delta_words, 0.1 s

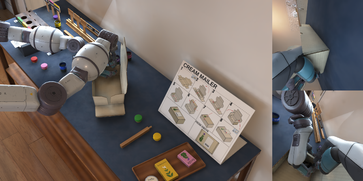R -139 1234 1428, 16 98 -10, -8 12 99, 0, tips 17 46 151, 31 54 150, 6 59 151. L -140 1291 1432, 82 52 23, -22 -7 97, 4, tips 18 -47 151, 30 -71 152, 5 -71 153. Base. Camera 1324, 0 71 70, 100 0 0

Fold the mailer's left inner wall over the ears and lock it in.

R right 2 down 27 tipnear 1 tipleft 1 open 1t501500500i503514505m499506504 L right 2 down 19 near 1 tipnear 1 cw 1 tipright 1 close 4t507477491i500507497m501508497 B500500500
